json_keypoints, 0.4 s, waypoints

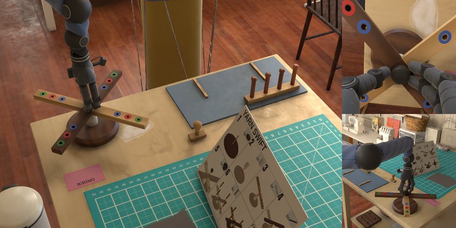R 805 -434 1037, 0 0 -100, 95 30 0, 33, tips 0 -28 176, 15 27 178, -15 28 179. Base. Camera 2104 -316 2163, -72 9 -69, 15 99 -2
{"arm": {"points": [804.4, -434.2, 1156.5, 779.6, -442.0, 1036.4, 830.2, -425.9, 1036.6], "thumb": [0.0, -28.1, 176.3], "index": [15.2, 27.1, 178.1], "middle": [-15.2, 27.9, 178.6]}, "base": [0.0, 0.0, 0.000]}

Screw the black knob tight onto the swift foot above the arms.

{"arm": {"points": [805.8, -435.2, 1156.7, 793.1, -459.7, 1036.7, 818.9, -411.4, 1036.6], "thumb": [0.0, -28.8, 176.2], "index": [15.2, 27.2, 178.0], "middle": [-15.2, 28.5, 178.6]}}
